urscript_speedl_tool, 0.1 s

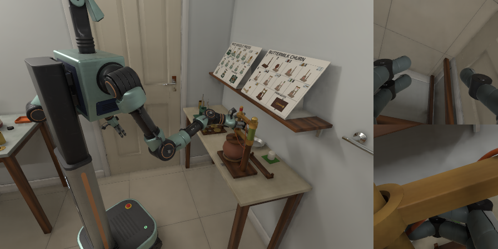R 358 484 914, 98 17 8, 5 18 -98, 50, tips 0 -87 138, 12 -21 107, -12 -20 111. L -447 698 1125, 29 93 23, -64 1 77, 54, tips 0 36 146, 12 -35 146, -12 -35 147. Base. Camera 758, 1 48 88, 100 -3 0

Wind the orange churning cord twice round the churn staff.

speedl(in_tool([0.002, 0.026, -0.030, 0.19, 0.00, -0.06]), a=5) # right
rq_move(154) # right
set_thumb([0.000, 0.000, 0.000]) # right
set_index([0.000, 0.000, 0.000]) # right
set_middle([0.000, 0.000, 0.000]) # right
speedl(in_tool([0.000, 0.000, 0.000, 0.00, 0.00, 0.00]), a=5) # left
rq_move(146) # left
set_thumb([0.000, 0.000, 0.000]) # left
set_index([0.000, 0.000, 0.000]) # left
set_middle([0.000, 0.000, 0.000]) # left
set_base([0.000, 0.000, 0.00])
